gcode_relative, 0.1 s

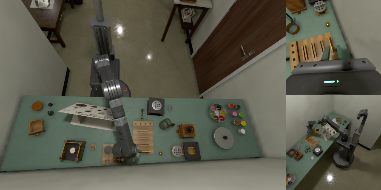R 742 281 941, 16 62 -77, 97 -25 0, 22. Base. Camera 700 159 2003, -37 15 -92, 5 99 14

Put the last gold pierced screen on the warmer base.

G91 G1 X-1.8 Y11.9 Z-10.2 A0.2 B0.1 C3.4 S22.4
